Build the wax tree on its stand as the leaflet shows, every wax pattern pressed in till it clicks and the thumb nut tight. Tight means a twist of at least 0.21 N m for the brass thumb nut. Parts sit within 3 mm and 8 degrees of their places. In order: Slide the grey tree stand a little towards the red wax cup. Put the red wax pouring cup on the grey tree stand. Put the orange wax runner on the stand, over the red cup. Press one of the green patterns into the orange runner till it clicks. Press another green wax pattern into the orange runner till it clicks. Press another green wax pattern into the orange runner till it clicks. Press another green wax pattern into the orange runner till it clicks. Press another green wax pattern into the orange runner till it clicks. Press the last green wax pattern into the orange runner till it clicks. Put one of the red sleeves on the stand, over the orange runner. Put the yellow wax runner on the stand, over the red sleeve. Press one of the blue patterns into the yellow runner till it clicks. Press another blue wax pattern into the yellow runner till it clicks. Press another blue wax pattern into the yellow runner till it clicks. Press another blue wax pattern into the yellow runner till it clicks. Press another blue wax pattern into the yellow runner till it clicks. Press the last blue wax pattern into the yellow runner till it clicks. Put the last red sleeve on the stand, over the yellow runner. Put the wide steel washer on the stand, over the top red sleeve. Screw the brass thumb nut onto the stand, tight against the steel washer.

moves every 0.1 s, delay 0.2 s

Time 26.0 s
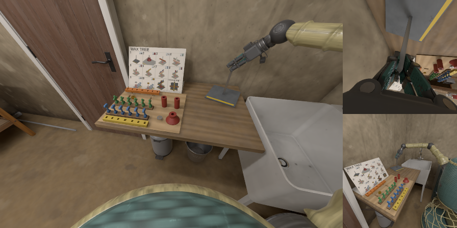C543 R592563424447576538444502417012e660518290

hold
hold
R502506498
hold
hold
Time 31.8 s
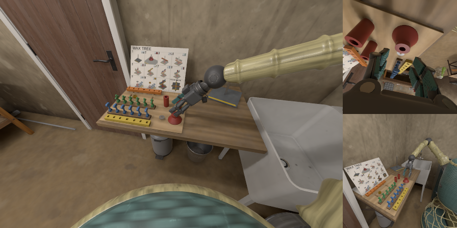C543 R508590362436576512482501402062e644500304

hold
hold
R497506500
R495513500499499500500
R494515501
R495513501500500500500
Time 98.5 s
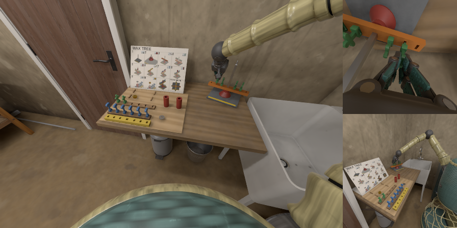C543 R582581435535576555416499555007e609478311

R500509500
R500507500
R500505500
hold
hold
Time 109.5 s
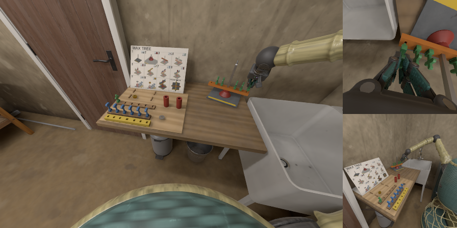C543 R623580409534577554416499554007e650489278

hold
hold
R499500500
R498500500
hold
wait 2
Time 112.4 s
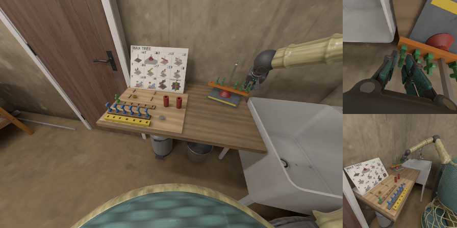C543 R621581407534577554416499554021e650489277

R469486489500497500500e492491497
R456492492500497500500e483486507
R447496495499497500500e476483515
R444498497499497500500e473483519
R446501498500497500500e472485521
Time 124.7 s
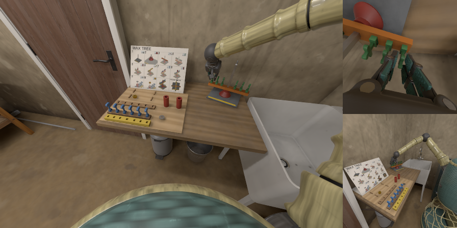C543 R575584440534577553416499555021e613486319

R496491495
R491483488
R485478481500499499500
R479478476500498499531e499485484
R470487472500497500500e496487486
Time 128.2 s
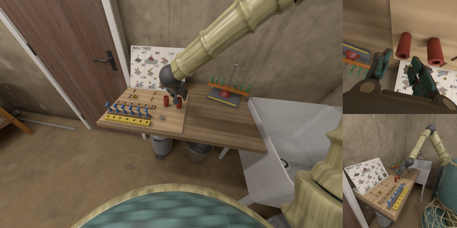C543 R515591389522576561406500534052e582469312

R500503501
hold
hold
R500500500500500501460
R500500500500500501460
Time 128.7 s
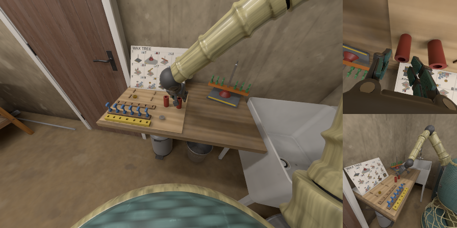C543 R515592390522576561406500534052e582469313

R500500500500500500460
R500500500500500499462
hold
hold
hold
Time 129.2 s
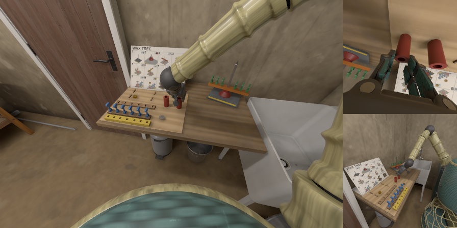C543 R515592390522576561406500534032e582469313

hold
R500490500
R501479500
R506469502500501500500e515492483
R514466505500502500500e522494481
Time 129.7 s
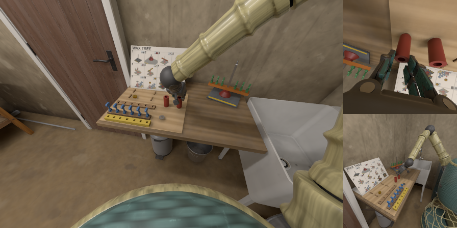C543 R515588390522576561406500534032e583468310

R525466510500503500500e528495480
R534467514501503500500e532498480
R538468516501503500500e533500481
R539470515500503500500e532502482
R538469516500503500500e530502482
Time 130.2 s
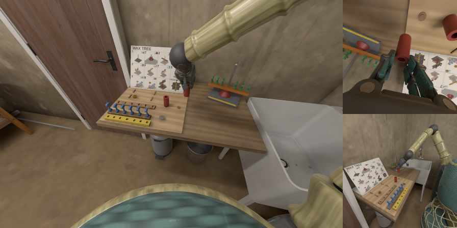C543 R530570396524576560408499539032e599466300

R538469516500503499500e527503483
R539468516500503499500e526504484
R539469516e524505485
R539470516501503500500e523505486
R538470515501503500500e521506488
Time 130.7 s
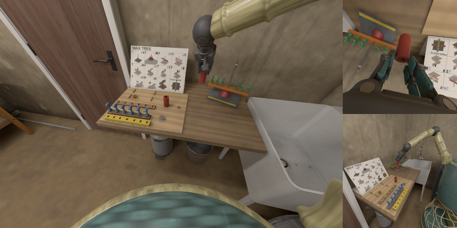C543 R551553405527577558410499543032e615469291

R539470516500503499500e519506489
R540471516500503499500e517507491
R541473517501503499500e515507493
R541475517501503500500e513506494
R543478518500504500500e512507497
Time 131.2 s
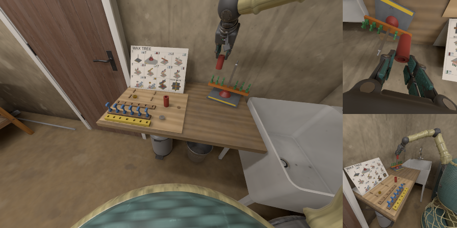C543 R573537414530577557412499547032e626473286

R543484518500504499500e511508500
R539492516501504499500e509507502
R533498514501504499500e508507503
R523501509501503500500e505505503
R512502505500502500500e502503502
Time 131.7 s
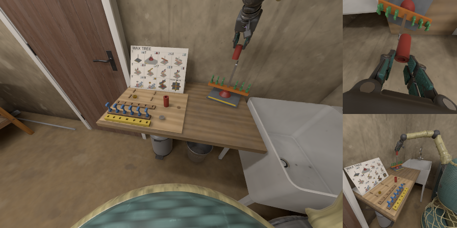C543 R595530423534577555415499553032e632477286

R505500502
hold
R499500500
hold
hold
hold
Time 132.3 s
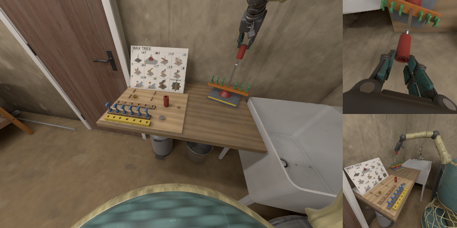C543 R599531424535577554416499555032e633478287

hold
R498499500
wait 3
R500505499
R499512499501500500500
R499515499
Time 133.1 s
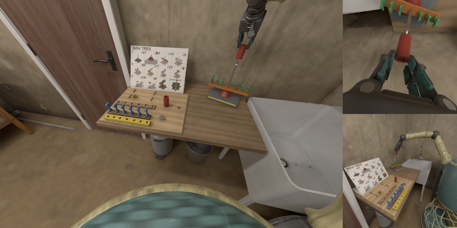C543 R599531425535577554416499555032e633478287

R500515499
R500516500
R499518500e504506505
R499527500e506508507
R500538500e505508508
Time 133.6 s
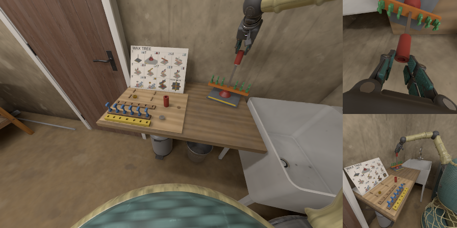C543 R599540424535576555416499555032e634479288

R500545500e504509510
R499547499e503510512
R499544499e502509512
R500541499e502509512
R499532499e502508510
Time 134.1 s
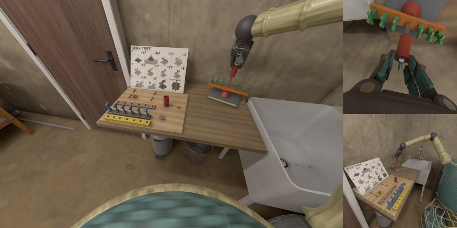C543 R599562424535576555417499555032e636484294

R499522500
R499513500
R499507499
R500503499
hold
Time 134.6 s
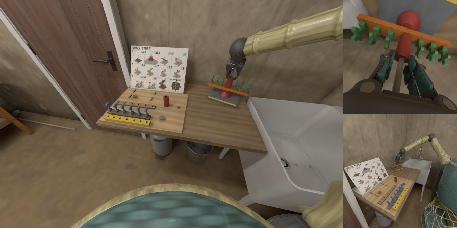C543 R599576425535576555417499555032e636487298

hold
R500500500500500500515
R500500500500500500509
hold
hold
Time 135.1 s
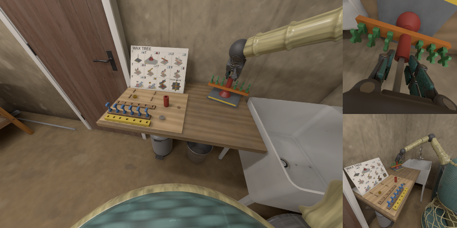C543 R599576425535576555417498555047e636487298

hold
hold
R497495497
R493488491
R489483484499498500500
R485483477498494500500e509496481
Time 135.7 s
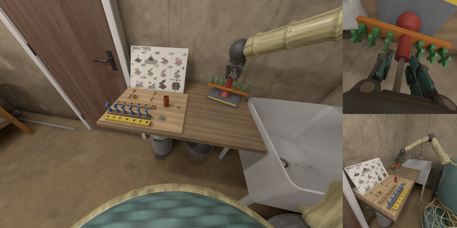C543 R598575423535576555416498555041e635486296

R481489469496491501500e515499477
R475497460495488501500e516501475
R469503456495487501500e515502477
R466507455495487501500e513502480
R466510457494487501500e509501486
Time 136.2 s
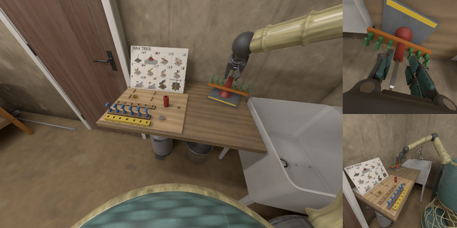C543 R587570407526579555409501541041e642485284

R464512459494487500500e513510494
R460512462494487500503e521526507
R458513466494487500500e516526515
R455513470494487500500e499508516
R451511474494487499500e485493518
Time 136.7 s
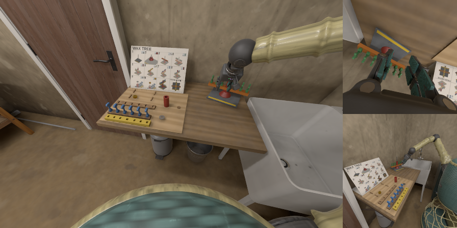C543 R568575384513584552402504518044e650492283

R448510477494486499500e477487521
R448512480494486499500e472486523
R448512481495487499500e469487525
R446511481495487499500e467488526
R446510480495487499500e465488526
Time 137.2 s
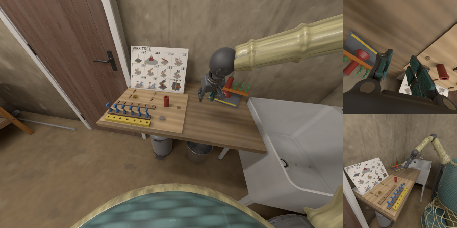C543 R541582371503589546401507492044e636485294

R448510479495487499500e463489526
R449510479495487498500e462490525
R448510478495486498500e459492525
R448511478495486498500e458494525
R449510478496486497500e457496525
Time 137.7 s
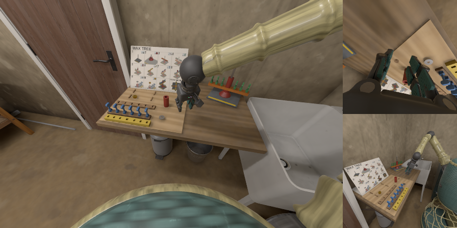C543 R513587359497593538406510468044e614478308

R449510479496485497500e451493521
R448511481495483497500e449494519
R449510484495482496500e453501523
R454510489496482495500e459509525
R460510495496482495500e465513525
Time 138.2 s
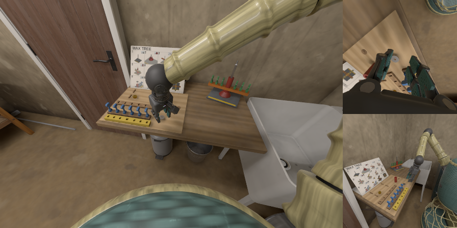C543 R486593348495595529420514442044e588475319

R465509499496482495500e470515524
R470508503497482494500e474515522
R475508505498482494500e477516520
R479508508499482494500e480515518
R482508510499482494500e481515516
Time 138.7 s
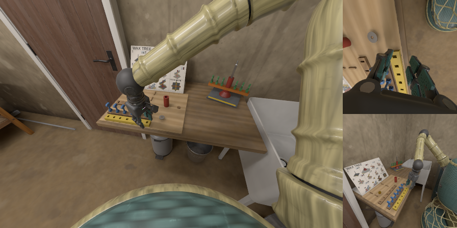C543 R466598346498598522446517418044e571483331

R485507510499483494500e484513513
R488506510500486495500e487511510
R492504509501489496500
R495503506500492497500
R497501503500496499500
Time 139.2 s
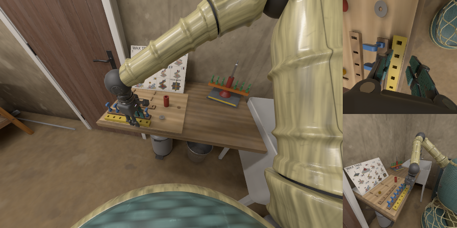C543 R458601352503598520475520405044e562489338

R499501501
hold
hold
hold
hold
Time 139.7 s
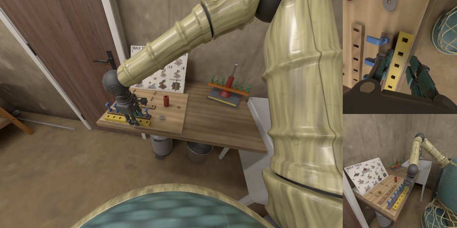C543 R457602353503598521481521404044e561490338

hold
R501500500
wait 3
R500503500
R500507501
R500509502
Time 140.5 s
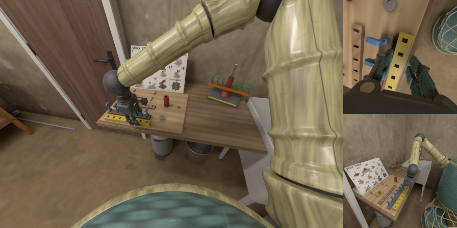C543 R457602353503598521481521404044e562490338

R500508502
R500506501
R500504500498500500500
R499503499495500501500e507512510
R499502498492500502500
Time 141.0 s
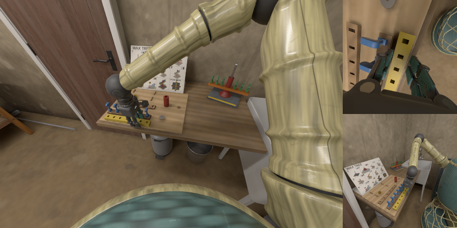C543 R457606354503598519481520404044e561492340

R500502498491500502500
R500501498491500501500
R500502498492500501500
R500502499493500502500
hold
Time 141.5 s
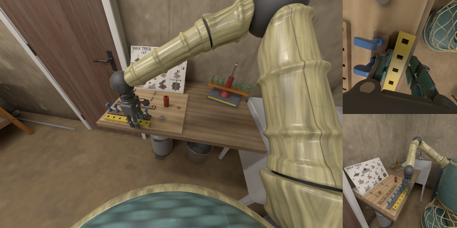C543 R457607353501600504481504402044e566500346

hold
hold
R499500499500500500460
R500500500500500500460
R500500500500500500460
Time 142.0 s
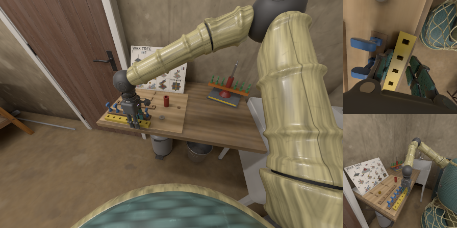C543 R457608353499600501481500402044e567502347

R499500499500499500466
hold
R500500500
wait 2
R500489500
R500477499500501500500e505493494
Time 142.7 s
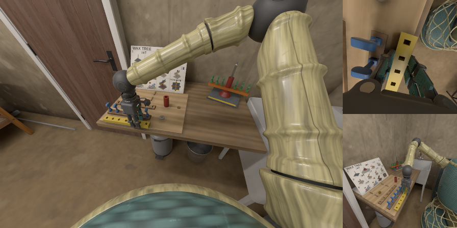C543 R457608353499600501481501402034e567502347

R502469494500506500500e508487490
R505466488500511500500e509480485
R511464480500515500500e514474478
R518466475500518500500e520472474
R526468478499519500500e527475473
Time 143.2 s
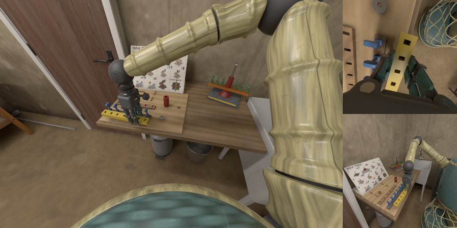C543 R459594349499600501470501405034e573492339

R533469487499519500500e535479473
R540472500499518500500e541486474
R544475512499518500500e544492477
R546479522500516500500e543498480
R545481527500514500500e541501482
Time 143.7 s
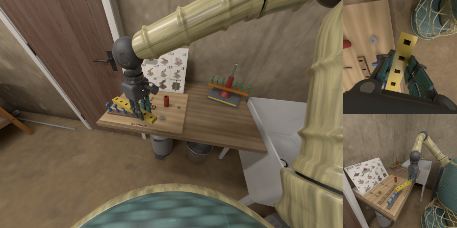C543 R476577343499600501439500421034e592482325

R544483529500513499500e537503484
R544484531500513499500e534504485
R545484531501512499500e533506485
R545484530501511499500e531506485
R545484529500512500500e529506485
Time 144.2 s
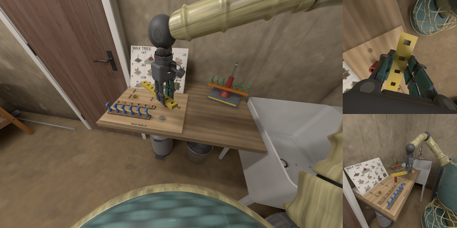C543 R501567358499600500420499440034e613485317

R545483528500512500500e527506485
R547482528501512499500e525506484
R547483526501513499500e523506485
R547483526501514499500e521506485
R547482526501514499500e518505486
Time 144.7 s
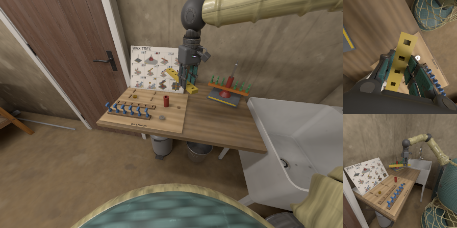C543 R525557373499600501409499460034e628488308

R547483526500514499500e516505488
R547483526500515499500e514504490
R547484527501516499500e512504491
R546486527501516499500e510503492
R545489526500518499500e507503494
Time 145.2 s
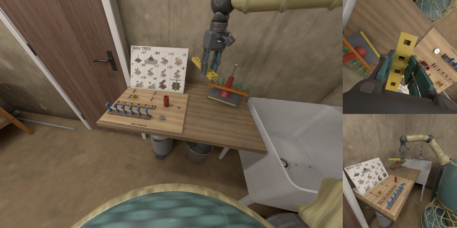C543 R551548387499600500401499487034e637491302

R544491526500519499500e505502496
R541494524501519499500e504502497
R537497522501519499500e503502499
R533499520501519499500e502502500
R530502518501519499500
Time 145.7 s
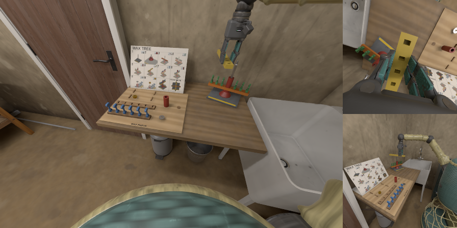C543 R574543401499600501402499521034e640493300

R524504514501517499500
R519504511501514499500
R513503508501510499500
R507501504500506500500
R503500501500503500500
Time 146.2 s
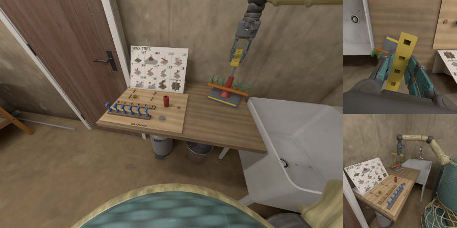C543 R588545409500600501414499550034e640493301

hold
R499499500501500499500
hold
R499500500
R499506500
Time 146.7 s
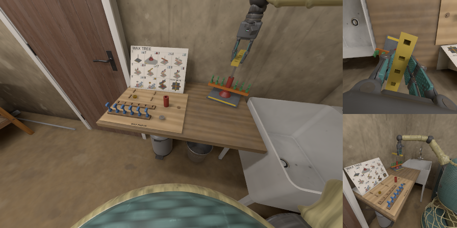C543 R589545410500600501416499554034e640493301

R499512500e504506502
R499515500e505507502
R500516500e504506502
R500518499e504506502
R499522499e505507502
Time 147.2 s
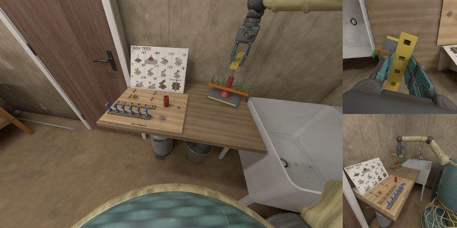C543 R589551410500600501416499554034e642496301

R499531500e505509504
R500539500e506511505
R500534500e506510505
R500525500e504508504
R499515500e502505502
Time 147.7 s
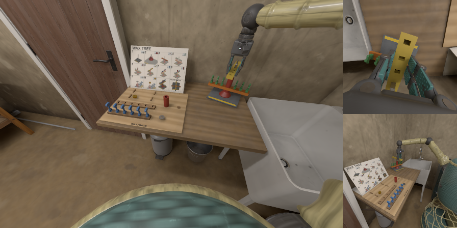C543 R589567410500600501416500554034e645501304

R499508500e501503501
R500502499e501501501
R500500499
hold
hold
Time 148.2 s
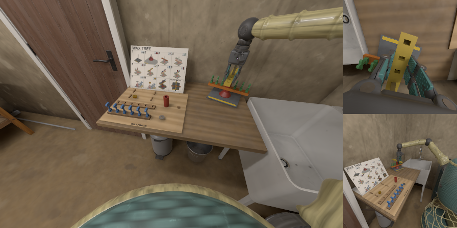C543 R589574410500600502416499554034e646502304

R499500500500500500515
R499500500500500500512
hold
hold
R500494500
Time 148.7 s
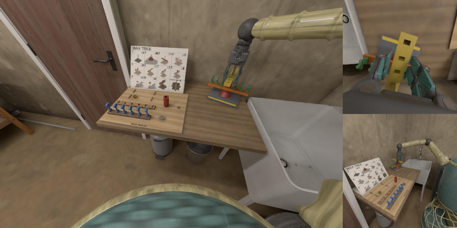C543 R589574410500600502416499554046e646502304

R500485500
R494480498501499499500
R485479494502498498500
R473484489502496498500e493490497
R461492485503496498500e491490499
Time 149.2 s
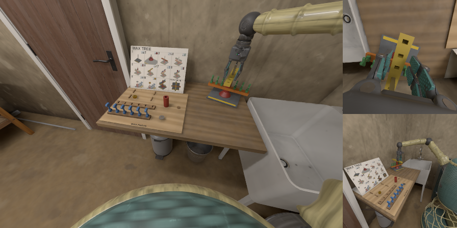C543 R586566409501600503415500552046e643498303

R453499483504496498500e487487501
R450502482503495498500e484485503
R450504481503495499480e482485504
R451506482503496499500e481486505
R451506482503497499500e479487507
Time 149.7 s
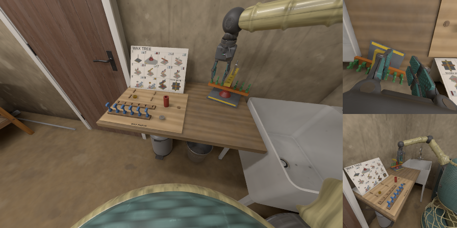C543 R562566400505599510411500545040e636491303

R450507482502497499500e477487508
R451508482502497500500e475486508
R451508482502496500500e473486508
R452508482503496500500e471487509
R451509482503497500500e469488510
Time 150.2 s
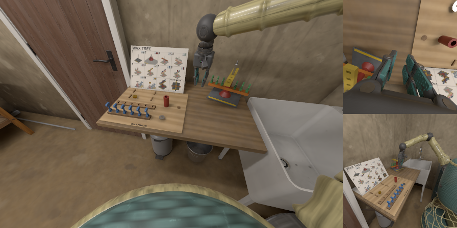C543 R535570390506599515408500539026e622483308

R451508482502497499500e467488510
R451508482502497499500e465488510
R451509482503496500500e463488509
R452510482503496500500e462489508
R452510482503496500500e460490508
